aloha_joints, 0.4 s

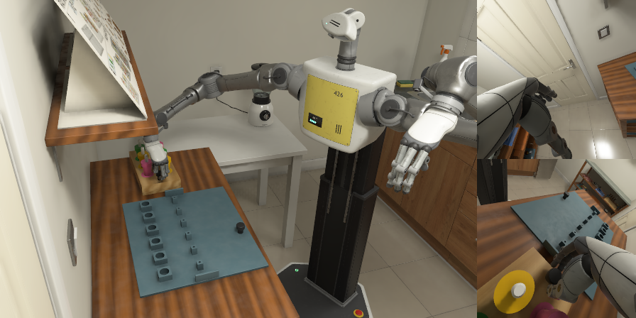R joints 18 73 -27 90 96 -73 -74, 503 -555 949, -3 -24 -97, 14 96 -24, 36, tips 14 25 134, 26 77 136, 7 77 135, -11 45 63. L joints 29 93 12 117 91 -93 36, 510 482 1427, 0 0 -100, -100 0 0, 104, tips 9 10 133, 25 -112 135, 7 -113 135, -11 -113 131. Torso joints 879. Base. Camera 1328 794 1901, -60 -63 -49, -73 68 2
[0.513, 1.623, 0.211, 2.047, 1.593, -1.626, 0.623, 1.00, 0.009, 0.010, 0.133, 0.025, -0.112, 0.135, 0.007, -0.113, 0.135, -0.011, -0.113, 0.131, 0.308, 1.266, -0.464, 1.569, 1.677, -1.280, -1.292, 0.35, 0.014, 0.025, 0.134, 0.026, 0.077, 0.136, 0.007, 0.077, 0.135, -0.011, 0.045, 0.063, 0.879, 0.000, 0.000, 0.000]

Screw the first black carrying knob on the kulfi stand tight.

[0.511, 1.623, 0.214, 2.047, 1.593, -1.627, 0.623, 1.00, 0.009, 0.010, 0.133, 0.025, -0.112, 0.135, 0.007, -0.113, 0.135, -0.011, -0.113, 0.131, 0.457, 1.213, -0.587, 1.508, 1.635, -1.613, -2.069, 0.34, 0.015, 0.024, 0.134, 0.025, 0.076, 0.136, 0.007, 0.076, 0.135, -0.011, 0.044, 0.071, 0.879, 0.000, 0.000, 0.000]
